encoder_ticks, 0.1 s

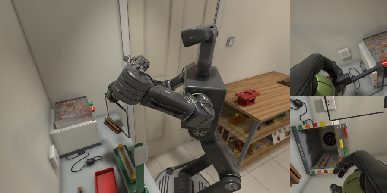R joints 34 37 -41 125 16 -64 -8, 525 -129 224, 68 -22 -70, 52 82 25, 20, tips 15 30 124, 24 64 125, 6 64 125, -10 40 66, -21 39 60. L joints 129 31 -102 122 83 -101 139, 438 123 394, 26 -12 -96, -65 -76 -8, 7, tips 15 -37 123, 24 -60 124, 6 -59 124, -10 -42 56, -22 -42 51. Torso joints 452. Base. Camera 135 766 814, 19 -84 -51, -98 -21 -1
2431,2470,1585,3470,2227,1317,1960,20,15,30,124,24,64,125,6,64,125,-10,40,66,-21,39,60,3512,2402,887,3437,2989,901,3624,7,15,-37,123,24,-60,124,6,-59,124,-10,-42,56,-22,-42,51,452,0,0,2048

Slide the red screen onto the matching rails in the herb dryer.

2521,2397,1601,3385,2324,1259,1976,19,15,30,124,24,64,125,6,64,125,-10,41,66,-21,39,60,3536,2497,888,3478,2978,908,3546,0,17,-53,117,22,-52,122,5,-51,121,-11,-42,56,-22,-42,51,452,0,0,2048
